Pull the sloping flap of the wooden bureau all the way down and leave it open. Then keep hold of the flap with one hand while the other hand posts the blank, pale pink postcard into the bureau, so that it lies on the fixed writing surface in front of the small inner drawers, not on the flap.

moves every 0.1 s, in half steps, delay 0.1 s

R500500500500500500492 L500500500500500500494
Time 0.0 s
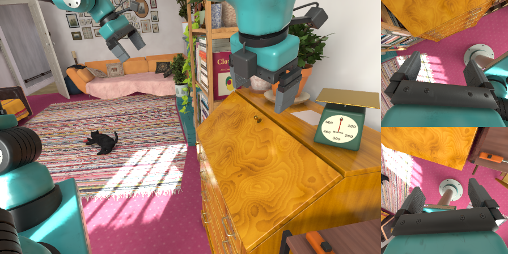C525 R533532348515592537553524419094 L452517440548587507464527410094

R501502507 L503502503500502500500
R502508517500502497489 L508506509499504501487
R507516537500506494500 L518514522497510500500
R511526558499508493492 L527522532496518501493
R513534578498510489500 L537530542493524501500
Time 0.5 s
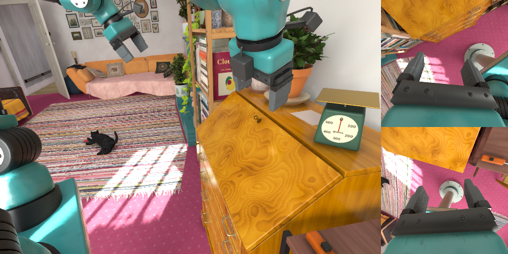C525 R535536355520591536551522417071 L455520444548588501457525413074

R514540591496512487492 L542536551493528501493
R515542598499514487500 L545538557493530501500
R517544600499514487493 L549540558493530501494
R517542597498512486500 L548540557493530501500
R518542598499512484495 L548540557493532501495
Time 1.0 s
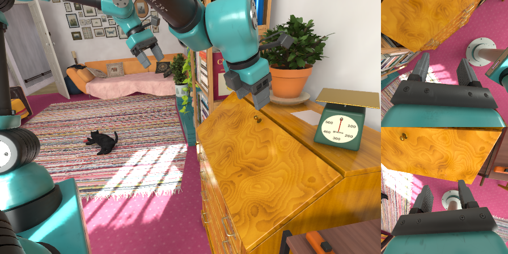C525 R539547381535589530542513410056 L468531459545588482435518427061

R518542598500514486500 L548540557493532501500
R517542600499514487500 L546540558491532503500
R517542600498514486500 L548540559491532503500
R517542597499514484500 L546540558492530500500
R517542597499514484500 L546540558492530500500
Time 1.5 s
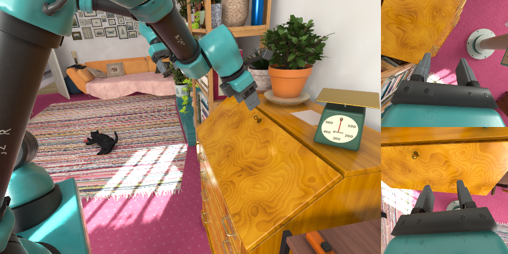C525 R543559408549584522532507405051 L481541475535586463415512448056

R518542598499512487500 L548540559493532501500
R517540597499512487500 L546540558493532501500
R517542597499514484500 L546540558493530501500
R517540588498512486500 L542538554493528501500
R520538571498510489500 L537534548493524501500
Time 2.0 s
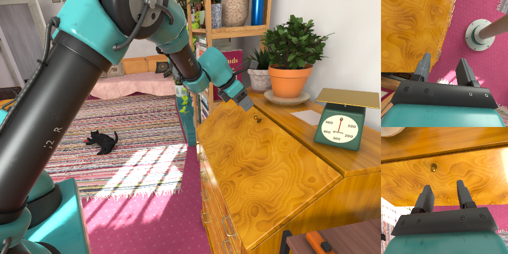C525 R548572436563577513520501402051 L494553492519583447403508477056

R518530549500508492500 L529524536496518501500
R515524530500506494500 L519516523496512501500
R509512513 L510506510497506500500
R504506504501502499500 L504504504500502500500
R501500499501500499500
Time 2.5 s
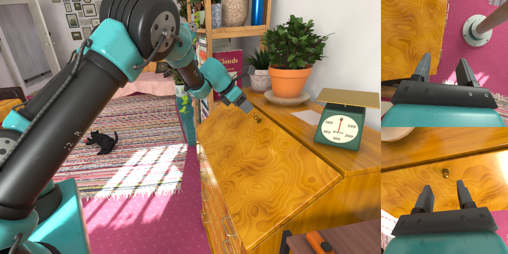C525 R551576442566574510515500401051 L498556497515582444401507484056

hold
R500500500500500500489
R504506502
R513514502500500500484
R527530502
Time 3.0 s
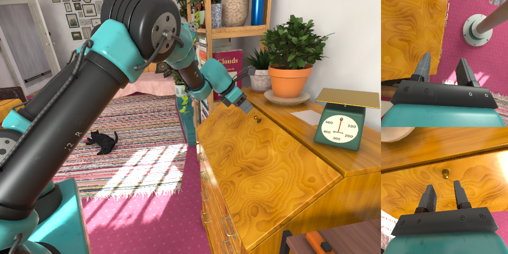C525 R553578442566574510515500401033 L498556497515582444401507484056

R539548504
R542552504
R537542504
R528530504
R516518502
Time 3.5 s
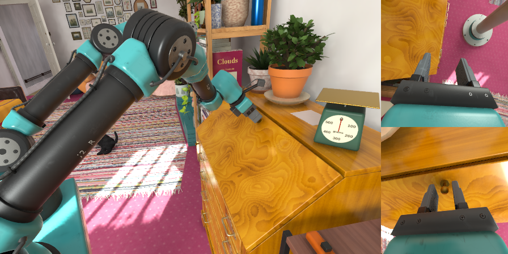C525 R562589443566574510515500401033 L498556497515582444401507484056

R508508500
hold
hold
R499500501500500500482
hold
hold
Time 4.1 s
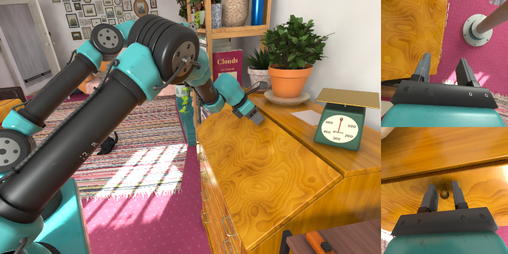C525 R563590443566574511515500401023 L498556497515582444401507484056

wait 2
R500500500
R499498501500500500496
R492492500500500497500
R479484498502500493500
R459468494502500487500
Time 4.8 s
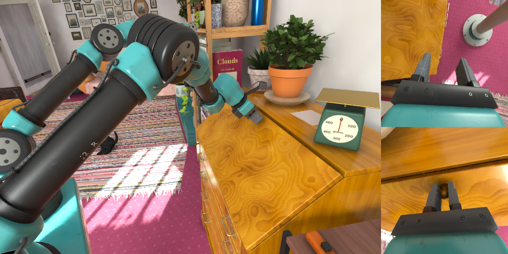C525 R562589443568572511515500401018 L498556497515582444401507484056

R439458491503500483500
R421452489502500479500
R410454486504500477500
R404460486505498476500
R401468486504498475500
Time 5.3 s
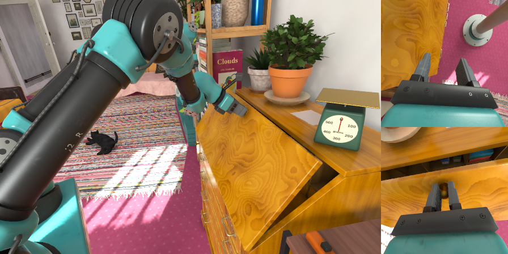C525 R542577440582556513515500401018 L498556497515582444401507484056

R403476484504500477500
R400484484504500477500
R400492484504500477500
R403500484504500477500
R413506486502500479500
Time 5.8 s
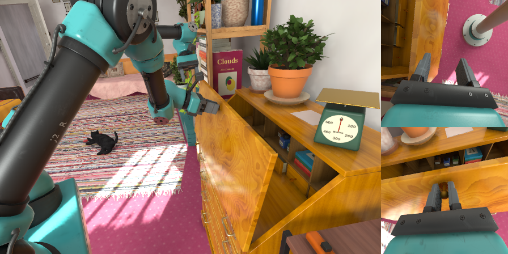C525 R516573436593534514515500401018 L498556497515582444401507484056

R428510488502498482500
R448510491502498487500
R470508495500500494500
R489506497
R497504497500500500500
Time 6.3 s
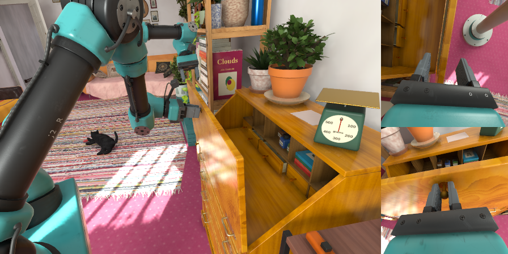C525 R504574434596524515516500401018 L498556497515582444401507484056

hold
hold
R501504499 L502510493500500500489
L502524484500500500482
L502540470
L504552463500500500480
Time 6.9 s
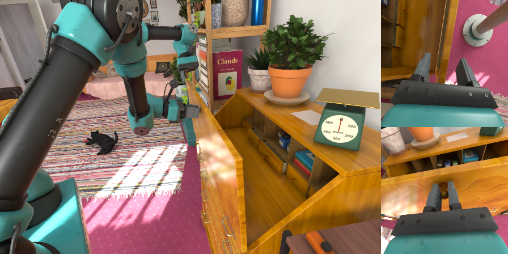C525 R504574434596524515516500401018 L498561493515582444401507484056

L505554462
L504546469
L503528480
L503516489500500500475
L503512492
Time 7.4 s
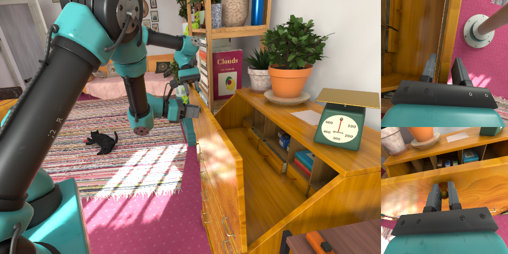C525 R504574434596524515516500401018 L499570487515582445402507484031

L503512492
hold
hold
R500500500500500500500
L502512490494500503496
hold
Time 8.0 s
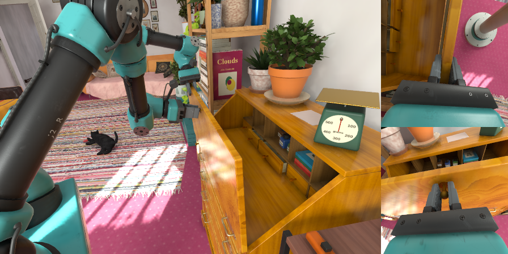C525 R504574434596524515516500401018 L499570487516583446402509485017

hold
R500500500500500500512
hold
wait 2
R499498499 L502510493
R493492498 L500504494
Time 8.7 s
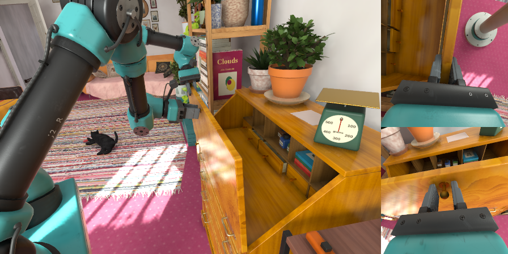C525 R504574434596524515516500401030 L499570487516583446402509485017

R487478495499500501500 L500500497
R483456494496498501500 L499500499
R487438493491496503500 L496500498496498501500
R500426492486492502500 L487502495496498498500
R523424489483490502486 L472504493497498491500
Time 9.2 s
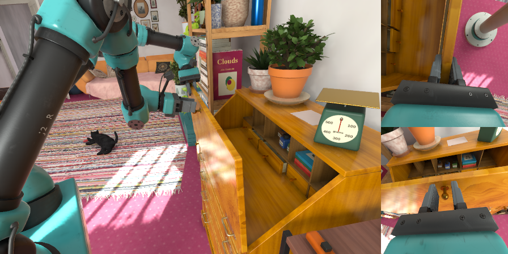C525 R501563433595526516518496402030 L499570487516583446402510485017

R548436490481488504500 L451508491499498484500
R568452491479486504482 L434514488498498477500
R585474491477486505500 L420522488501500472500
R594494492479488504497 L416528486501500469500
R597508489479488504500 L413536486501500469500
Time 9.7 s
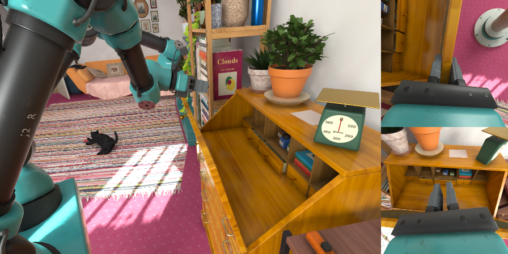C525 R518550430592533522530478407008 L482574484536578449407534486017

R595518487479486504500 L417540488501500469500
R595526487479486504500 L420546488501500469500
R594530489480486505492 L425550488500500470500
R594530489480486505500 L428554488500500470500
R595528490479488504500 L431560488500500470500
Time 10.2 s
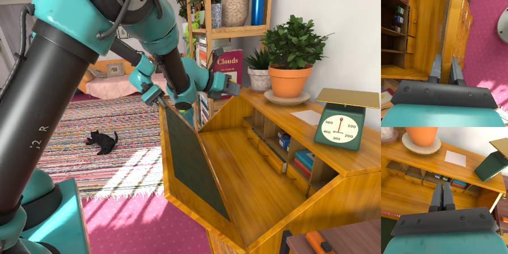C525 R545556427587542526543462418000 L461588481562563453425565489017

R595526496479488504500 L434564488500502470500
R598524499479486504500 L437570488500502470500
R598524499480486505500 L441572490500502470500
R599524500479488504500 L447578490500502470500
R598524502479488504500 L449582490501502469500
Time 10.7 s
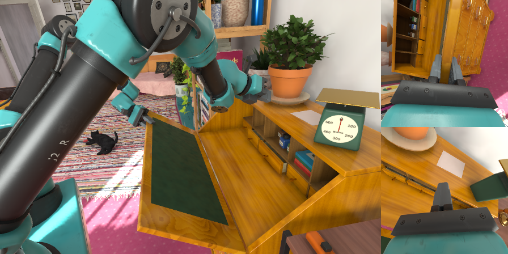C525 R572563426582551527554449433000 L445607479580541456452587493017

R596526503479486504500 L455584490501502469500
R592526504480488505500 L462584492501504472500
R588530506481488504500 L466588493502504470500
R573530508483490502500 L472590493502504470500
R556526507486492502500 L476590495501504472500
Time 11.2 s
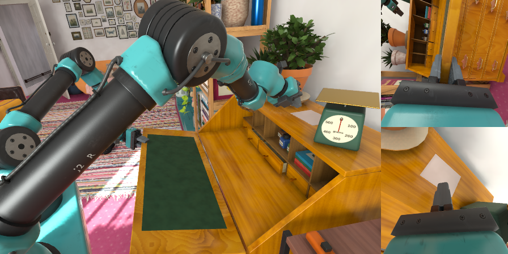C525 R597571426576559527563440451000 L438631478589513457485599499017

R537518507490494501500 L482588495502504473500
R520510503 L485580495502502476500
L487570495501502480500
R500500500500500500500 L490560495502502484500
L489548494500502489500
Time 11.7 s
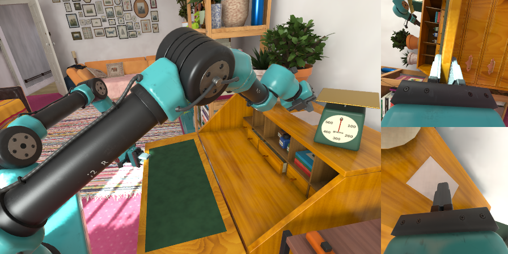C525 R604575428575561526566438457000 L438652478589488457514599503017

R500500500 L487538495499502493500
L485528495499502499500
L483518494499502501500
hold
R499500501
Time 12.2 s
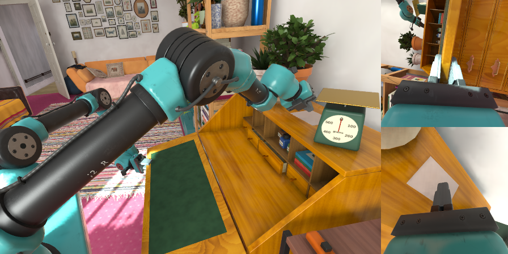C525 R604575428575561526566438457000 L439657478588482456521598504017

hold
hold
R514510500 L485516495
R528522504 L487514495
R532532505 L489512497
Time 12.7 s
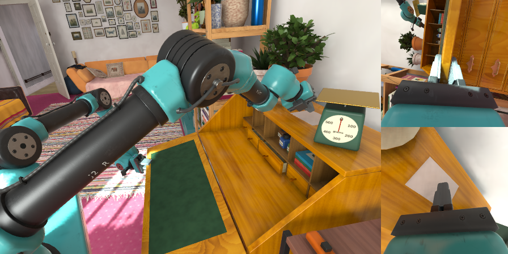C525 R607577428575561526566438457000 L439657478588482456522598504017

R528530504
R516526502 L492510497
R504516502 L493508498
R493508501497500500500 L493506498
R482508498 L496504498
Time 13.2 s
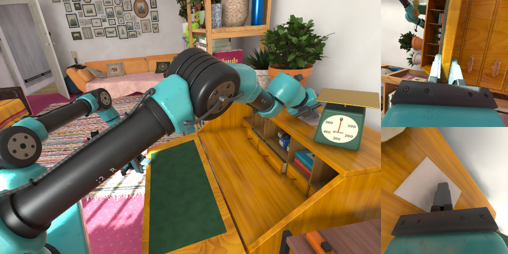C525 R610582429575561525565437458000 L439657478588482456521598504017

R463508496497502500500
R452508493496506498500
R444508493494506500500
R442508491494504500500
R442508491493504501500
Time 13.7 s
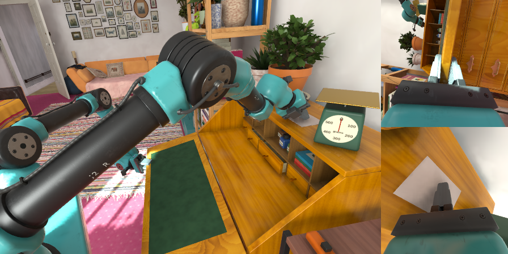C525 R597582426577560519562434458000 L439657478588482456522598504017

R442508491493506501500
R444510493494506500500
R446510493496506501500
R458510493
R472510496497502503500
